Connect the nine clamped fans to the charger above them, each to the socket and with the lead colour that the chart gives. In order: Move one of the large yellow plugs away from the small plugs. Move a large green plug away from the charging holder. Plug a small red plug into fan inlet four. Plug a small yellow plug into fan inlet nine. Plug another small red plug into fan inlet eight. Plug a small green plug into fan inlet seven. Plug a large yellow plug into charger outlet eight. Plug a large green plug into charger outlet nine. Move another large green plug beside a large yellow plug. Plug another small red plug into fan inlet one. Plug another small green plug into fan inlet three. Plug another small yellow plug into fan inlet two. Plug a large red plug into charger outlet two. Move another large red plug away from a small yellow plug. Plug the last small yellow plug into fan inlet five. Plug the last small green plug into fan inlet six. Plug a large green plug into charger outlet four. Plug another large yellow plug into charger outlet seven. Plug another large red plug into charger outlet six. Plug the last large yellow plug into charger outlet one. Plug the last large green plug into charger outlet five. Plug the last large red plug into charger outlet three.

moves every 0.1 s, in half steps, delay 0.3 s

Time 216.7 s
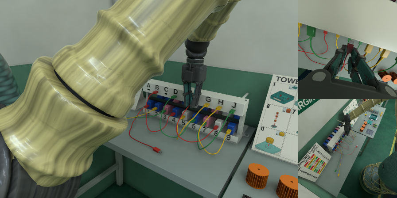C520 R542572438501600499580498440015e543454334

R506498510
R506498510
R506498510
R510498513502500499500
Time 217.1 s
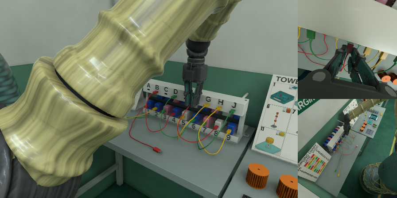C520 R544572440501600499580498440015e543455335

R510498515
R513498516e506508504
R500500500500500500500
R500500500502500499500
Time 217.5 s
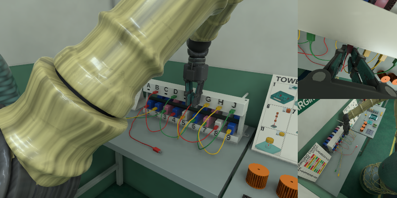C520 R544571441500600498580498440015e543456337

hold
hold
hold
hold
